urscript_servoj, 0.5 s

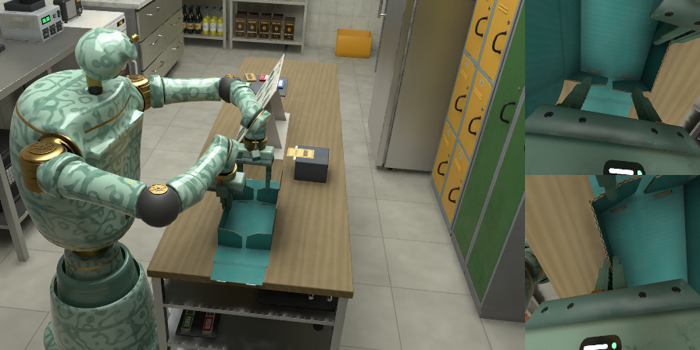R joints 99 16 -90 100 116 -92 19, 457 26 46, 0 21 -98, 100 4 0, 4. L joints 100 33 -86 99 124 -108 12, 516 122 73, 2 -7 -100, -100 -3 -2, 73. Torso joints 251. Base. Camera 776 -1086 858, -16 84 -52, 98 21 4
servoj([1.7247, 0.2820, -1.5783, 1.7437, 2.0317, -1.6119, 0.3322]) # right
rq_move(247) # right
servoj([1.7405, 0.5794, -1.4933, 1.7336, 2.1689, -1.8925, 0.2130]) # left
rq_move(86) # left
set_torso([0.251])
set_base([0.000, 0.000, 0.0000])

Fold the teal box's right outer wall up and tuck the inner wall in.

servoj([1.8280, 0.3354, -1.5593, 1.7601, 2.1705, -1.6935, 0.3321]) # right
rq_move(205) # right
servoj([1.7221, 0.5741, -1.5002, 1.7336, 2.1555, -1.8820, 0.2103]) # left
rq_move(79) # left
set_torso([0.250])
set_base([0.000, 0.000, 0.0004])
